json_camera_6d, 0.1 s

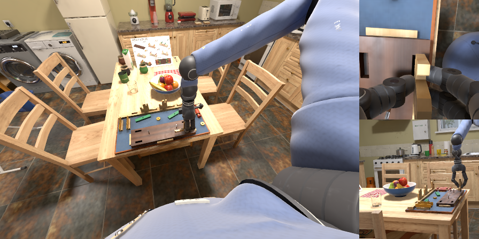R 48 46 726, 2 70 71, 25 69 -68, 6, tips 0 -15 176, 15 14 178, -15 14 178. Base. Camera 670, 0 -65 -76
{"arm": {"position": [0.048, 0.046, 0.726], "rotation": [0.968, -0.193, 0.158, 0.249, 0.687, -0.683], "gripper": 0.006, "thumb": [0.000, -0.015, 0.176], "index": [0.015, 0.014, 0.178], "middle": [-0.015, 0.014, 0.178]}, "base": [0.000, 0.000, 0.000]}

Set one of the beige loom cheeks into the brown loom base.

{"arm": {"position": [0.048, 0.046, 0.732], "rotation": [0.968, -0.194, 0.159, 0.249, 0.687, -0.683], "gripper": 0.000, "thumb": [0.000, 0.003, 0.168], "index": [0.015, -0.001, 0.172], "middle": [-0.015, -0.001, 0.172]}, "base": [0.000, 0.000, 0.001]}
